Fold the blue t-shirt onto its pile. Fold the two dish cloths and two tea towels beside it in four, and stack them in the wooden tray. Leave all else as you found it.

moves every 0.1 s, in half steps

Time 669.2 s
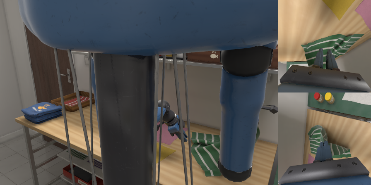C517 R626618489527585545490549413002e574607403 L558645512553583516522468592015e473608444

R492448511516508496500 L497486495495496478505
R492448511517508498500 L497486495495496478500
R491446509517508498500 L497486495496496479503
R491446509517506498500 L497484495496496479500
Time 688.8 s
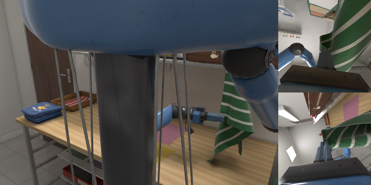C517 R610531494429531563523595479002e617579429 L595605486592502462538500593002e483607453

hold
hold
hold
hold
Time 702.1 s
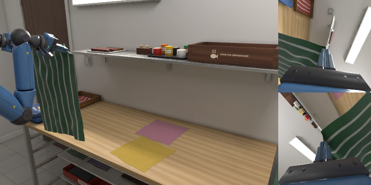C517 R409530535550532580447585500002e372590474 L342530577550532580517405527002e298589518

hold
hold
hold
hold
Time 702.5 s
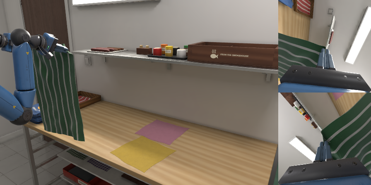C517 R409530535550532580447585500002e372590474 L342530577550532580517405527002e298589518

hold
R501512497 L499512498
R501524497 L499524498
R500536496500500500500 L498536496500500500500
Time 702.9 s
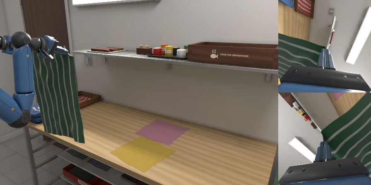C517 R409534535550532580447585500002e371592471 L342534577550532580517405527002e296591516

R500548496498500501500 L498548496498500501500
R500562496 L496562497
R501570497498500501500 L497572499498500501500
R501572497498500501500 L499572498
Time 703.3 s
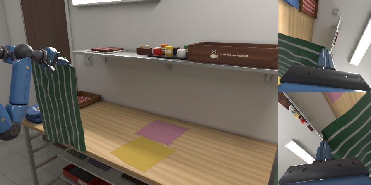C517 R409548535550533580446584498002e365600459 L342548576550533580518406528002e286599507

R502572499498500501500 L500570500498498501500
R507570505498500501500 L504570507
R512568514499502503500 L509568518499500503500
R519566528499502503500 L517566529
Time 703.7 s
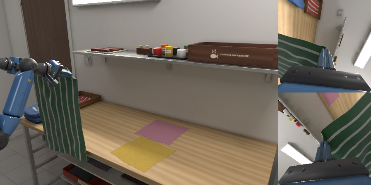C517 R411564537549535580445583498002e358605447 L343564579550535579519406530002e276604499

R525564539498500501500 L525564539498500501500
R527560544 L527562544
R527556544498500501500 L528556546
R530550545 L528550546
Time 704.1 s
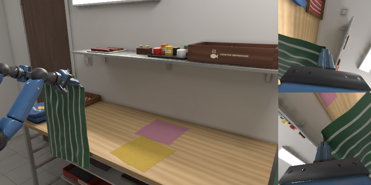C517 R417577547549537579444583496002e358605445 L349578589550536579519407531002e273605499

R530546545 L529544548500500500500
R532544549 L530542550
R534540552 L532540553
R535538556 L534540557
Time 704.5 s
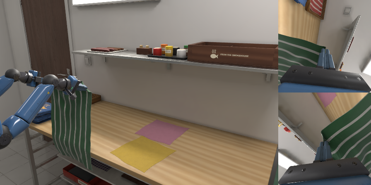C517 R424587558549536579444583496002e360604449 L356587600550536579519407531002e276603503

R536536558 L536538558
R537536555 L536534558
R537534555 L534532557
R535532556 L535532556
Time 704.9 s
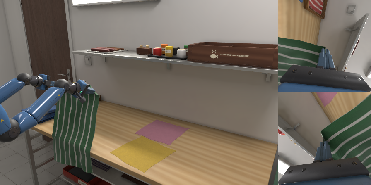C517 R432596571549537579444583496002e365600457 L364596613550536579519407531002e282600510

R535530556 L535532556
R536530558 L535530559
R536530558 L535528560
R536528558 L535526561
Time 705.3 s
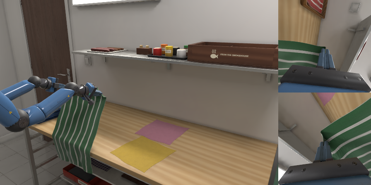C517 R440604584549536579444583496002e371594467 L372604626550536579519407531002e289593519

R536524558 L536526558
R533520551 L533520551
R528516542 L526514543
R521508532 L518510531
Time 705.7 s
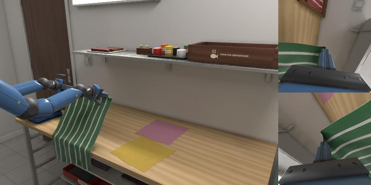C517 R446609593549536579444583496002e377585477 L378609635550536579519407531002e296583529

R514504522 L512504523
R507500510 L505500511
hold
hold
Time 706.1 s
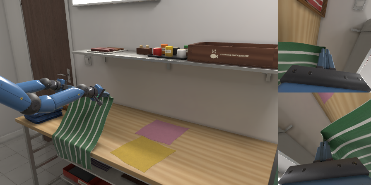C517 R448609596549536579444583496002e379581481 L380610638550536579519407531002e299579532

R499498498
hold
hold
hold
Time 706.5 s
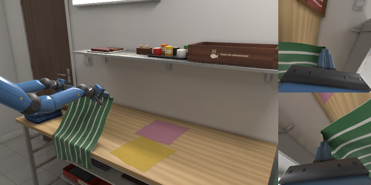C517 R448609596549536579444583496002e379581481 L380610638550536579519407531002e299579532

B501500500
B503500500
B506500500
B510500500
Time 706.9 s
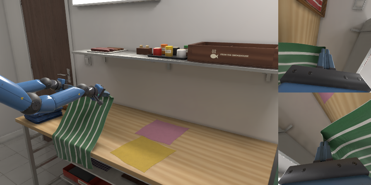C517 R448609597549536579444583496002e380581482 L381609639550536579519407531002e299579533

B513500500
B516500500
B518500500
B521500500
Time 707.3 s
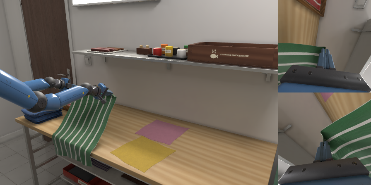C517 R453609604549536579444583496002e383581488 L385610646550536579519407531002e303579539

B523500500
B525500500
B526501500
B527501500
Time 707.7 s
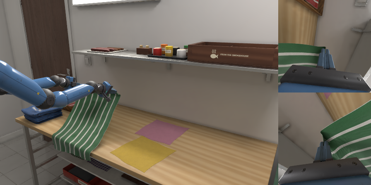C517 R458609612549536579444583496002e389581497 L390609654550536579519407531002e309579548

B528500500
B529500501
L500498500 B530500501
B530500500
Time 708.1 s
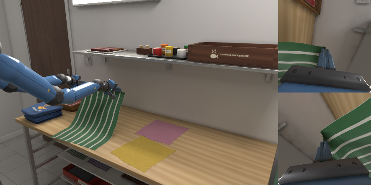C517 R464609624549536579444583496002e396581508 L397609666549536579519407531002e315579559

B529500500
B528500500
B527500500
B526500500
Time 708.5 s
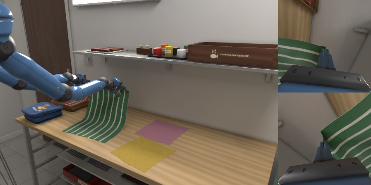C517 R472610636549537579444583496002e402581519 L404610678549536579519407531002e322579570

B524500500
B522500500
B520500500
B517500500
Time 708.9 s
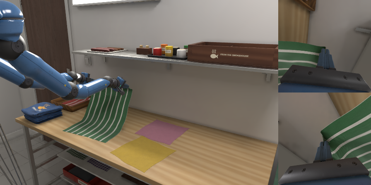C517 R476610644549537579444583496002e408581528 L409610685549536579519407531002e327579579

B514500500
B512500500
B509500500
B505500500
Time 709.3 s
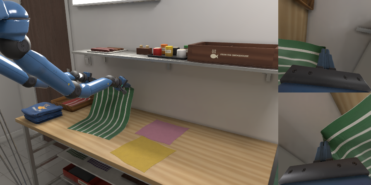C517 R479610648549537579444583496002e411581532 L412610690549536579519407531002e330579583

B502500500
hold
hold
hold
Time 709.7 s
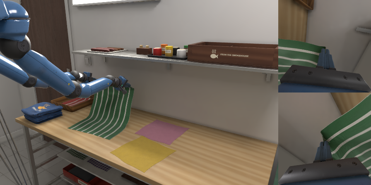C517 R479609648549536579444583496002e411581533 L412609690549536579519407531002e331579584

hold
hold
hold
hold
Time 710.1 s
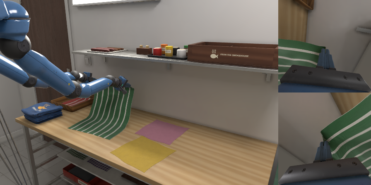C517 R479610649549537579444583496002e411581533 L412610690549536579519407531002e331579584

hold
L499498498
hold
hold
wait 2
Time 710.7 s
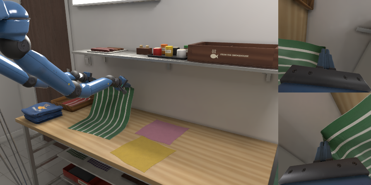C517 R479609648549536579444583496002e411581533 L412610690549536579519407531002e331579584

hold
R497500495 L497500495
R495502491499498498500 L494502488
R495506485 L490506480
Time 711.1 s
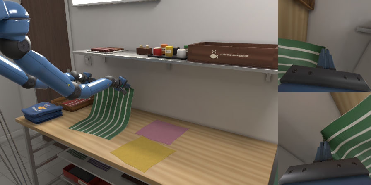C517 R479610647548537580445583495002e411582532 L411610688549536579519407531002e330581583

R492508479499496498500 L487508475
R489514474498494496500 L485516470
R489520470498494496500 L484520463
R488526468498494496500 L482524460
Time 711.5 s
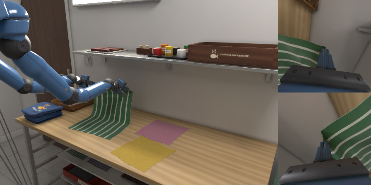C517 R476614641545537581447584492002e408587526 L408614681549536579519407531002e326587577

R485528467498494496500 L480528461500500500500
R485532465494490496500 L480534461496500502500
R482538464488486495500 L479538459495500503500
R481544463488484495500 L479544459494500505500
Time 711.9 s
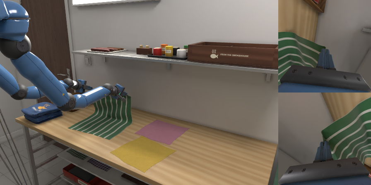C517 R473621635541540582450585484002e406593519 L404621673549539578520408533002e320594569

R482550460488484495500 L477550460494500505500
R480552461487484496500 L476550458493500504500
R480548461487484496500 L478550457493500504500
R480548461487482496500 L479548459494500505500
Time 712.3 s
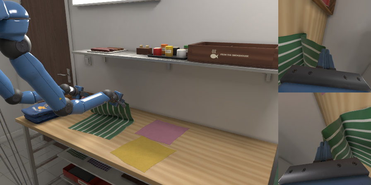C517 R468633625531547583457584468002e404597512 L398634663547545575524411539002e315599563

R480548461487482496500 L479546459494500505500
R481544463488482495500 L478546457493500504500
R481544463488482495500 L478546457493500504500
R481544463487482496500 L479544459493500504500
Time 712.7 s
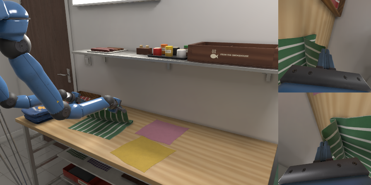C517 R464642617522553582465583456002e402600507 L394643655546550573526413542002e310602556

R480544461486480494500 L477544460494500505500
R479542463486480494500 L476544458492500506500
R478542462487482496500 L478542457491500505500
R479544459487482496500 L479540459493500504500
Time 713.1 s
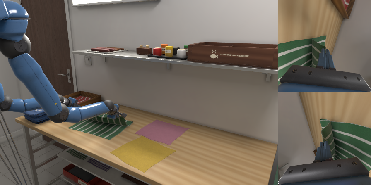C517 R459653608511562578477578442002e401601503 L389654644544556570530417548002e306605551

R478542462487482496500 L476542458493500504500
R478538462487482496500 L477540460493500504500
R481536463487480496500 L480536461494500505500
R482532464486480494500 L481534463492500506500
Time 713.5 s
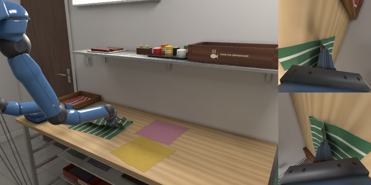C517 R455662599503569572489572432002e400603500 L384662635542561567532421552002e301606546

R481530467486480494500 L480532465491500505500
R482528469487480496500 L480530465493500504500
R485526470487480496500 L483528466493500504500
R485522471487482496500 L485524470493500504500
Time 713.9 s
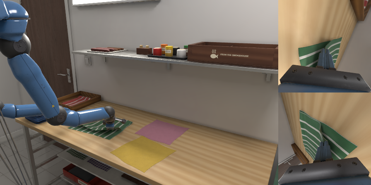C517 R451668592495576565503565424002e400603499 L380669628540566563535425557002e297607542

R485518474487486496500 L485518474496500505500
R486516478489488497500 L486516476497500504500
R487512480492490497500 L486514478496502502500
R489508483493494499500 L491508482
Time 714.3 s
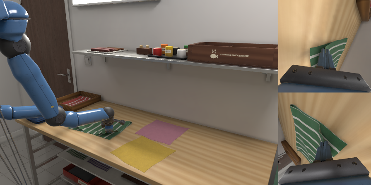C517 R448671587492581558511559420002e399603498 L377672623539569561536427558002e294608539

R492506488495494498500 L493506486498500501500
R494504492496494500500 L495504489
R497502495497496499500 L495502496498500501500
hold
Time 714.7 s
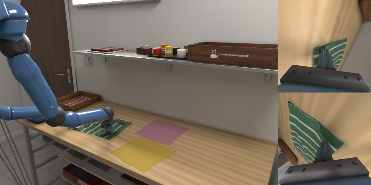C517 R447672586490582556514557419002e399604498 L376673621539569561537428559002e293608538

hold
hold
R504494507503504501500 L506490508
R508486516505508502500 L513482520504500498500
R514480524508514503500 L519472533505500497500
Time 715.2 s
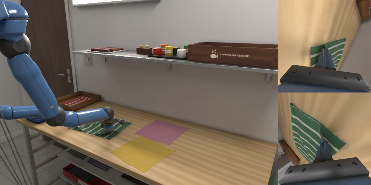C517 R448671588491581558511558420002e399603498 L377671623539568562536427558002e294608539

R521472532513518504500 L524464542507500496500
R526462543518520504500 L529452553508500494500
R531452552519524506500 L534444561510500493500
R533446555520528508500 L535436565511498495500
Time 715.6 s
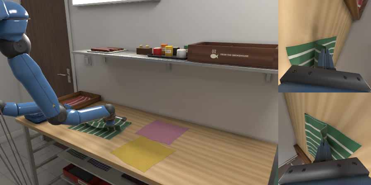C517 R453663597498573568496568427002e401602500 L383661635542563566533422553002e300607545

R533442555522528507500 L534434563511498495500
R531436556521528505500 L533432560510500493500
R532432558520528508500 L533432560512500492500
R534428559520528508500 L531432561512500494500
